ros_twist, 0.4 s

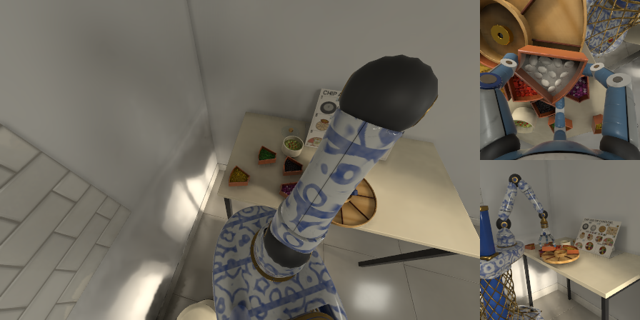R 228 -266 111, -1 -3 -100, 11 99 -3, 92, tips 0 -75 146, 38 22 146, -37 22 146. Base. Camera 10 131 775, 55 -16 -82, -27 -96 0

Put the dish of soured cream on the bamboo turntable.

twist: {linear: {x: -0.002, y: -0.001, z: -0.072}, angular: {x: 0.00, y: 0.00, z: 0.00}}
gripper: {position: 0.077}
thumb: {thumb_x: 0.000, thumb_y: 0.000, thumb_z: 0.000}
index: {index_x: 0.000, index_y: 0.000, index_z: 0.000}
middle: {middle_x: 0.000, middle_y: 0.000, middle_z: 0.000}
cmd_vel: {linear: {x: 0.000, y: 0.000}, angular: {z: 0.000}}
